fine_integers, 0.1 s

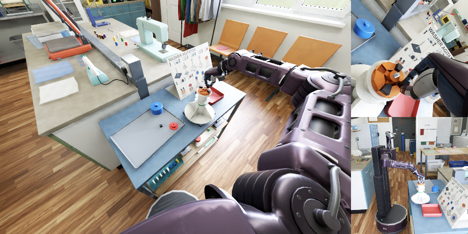R 555 -395 1029, 7 -9 -99, 93 36 3, 4, tips 13 27 105, 13 49 106, 6 38 54, -9 35 48, -18 34 44. Base. Head -22 51. Camera 121 -31 1421, 58 -23 -78, -37 -93 0
55488,-39474,102921,17222,24947,-520,354,1263,2699,10453,1321,4850,10586,571,3776,5388,-863,3498,4839,-1837,3446,4362,0,0,0,-3759,8983

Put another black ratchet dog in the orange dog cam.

55584,-39486,102643,17425,25000,-431,0,1358,3624,10165,1459,3942,10294,570,3774,5373,-870,3511,4828,-1812,3447,4352,-3,8,0,-3754,8982
